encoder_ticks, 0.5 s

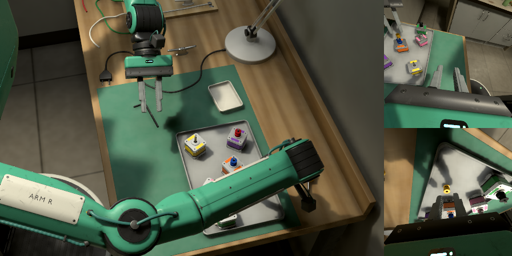R joints 72 11 -71 44 -89 95 72, 710 -70 45, -33 28 -90, -65 -76 0, 25. L joints 81 57 -99 128 91 -28 -12, 453 67 148, 11 -79 -60, -97 -21 10, 25. Torso joints 623. Base. Camera 568 -699 1087, -1 60 -80, 100 4 1
2864,2169,1235,2552,1035,3128,2867,25,2973,2695,919,3509,3085,1729,1909,25,623,0,0,2048

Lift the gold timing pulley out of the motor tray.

2852,2158,1230,2526,1029,3113,2847,25,2974,2695,920,3508,3086,1728,1908,25,623,0,0,2048
